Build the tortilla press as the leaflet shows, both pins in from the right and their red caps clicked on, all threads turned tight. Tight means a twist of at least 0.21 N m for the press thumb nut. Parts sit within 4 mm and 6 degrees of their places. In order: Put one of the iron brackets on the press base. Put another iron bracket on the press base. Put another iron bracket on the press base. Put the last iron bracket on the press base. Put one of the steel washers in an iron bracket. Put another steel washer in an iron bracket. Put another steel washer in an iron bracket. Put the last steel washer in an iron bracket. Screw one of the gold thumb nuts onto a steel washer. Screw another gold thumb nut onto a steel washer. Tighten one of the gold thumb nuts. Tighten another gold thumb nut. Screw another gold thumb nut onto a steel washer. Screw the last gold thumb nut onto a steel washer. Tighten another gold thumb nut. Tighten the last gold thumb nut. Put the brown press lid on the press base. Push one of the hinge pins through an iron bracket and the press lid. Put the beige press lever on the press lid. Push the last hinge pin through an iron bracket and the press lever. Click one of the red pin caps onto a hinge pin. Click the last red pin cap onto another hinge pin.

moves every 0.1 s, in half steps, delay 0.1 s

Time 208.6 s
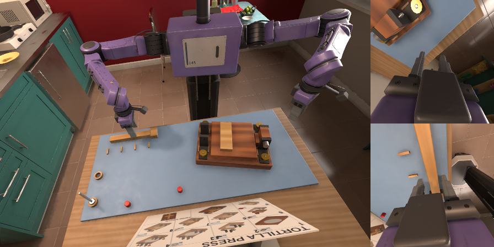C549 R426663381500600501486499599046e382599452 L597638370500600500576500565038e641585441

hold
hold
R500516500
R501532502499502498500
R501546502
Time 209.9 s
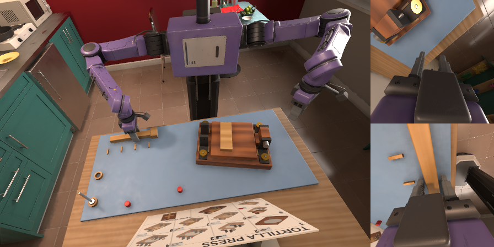C549 R426673381500600500487500599037e382600451 L597638370500600500576500565038e641585441

R500500500500500500463
hold
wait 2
R502474499500512500500
R506446500500530500500
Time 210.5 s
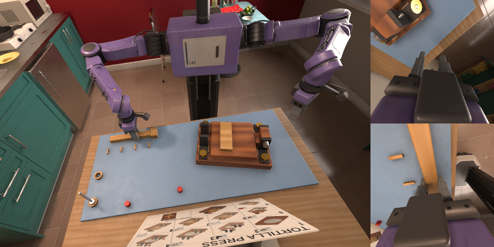C549 R426672381500600500489500599029e382600451 L597638370500600500576500565038e641585441

R522420496500556500500
R543414494500578500500
R567418489501590502500e512480459
R582426486501594502500e522480440
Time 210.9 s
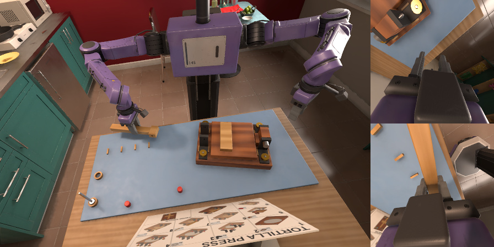C549 R433657380500600500534500594029e383597448 L597638370500600500576500565038e641585441

R596440482500596500500
R606448481499596498500
R614456480499596498500
R621460479500596500500
